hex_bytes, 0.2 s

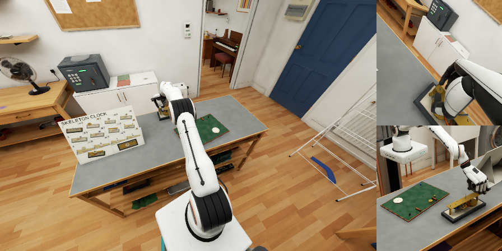R -249 698 881, 0 100 0, -62 0 79, 14, tips 24 42 155, 24 93 157, 9 62 105, -14 57 94, -30 55 84. Camera 783, 0 72 70, 100 0 0

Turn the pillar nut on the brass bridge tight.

7FF800800800800800F068018308018007DB800800800800800800800800800800
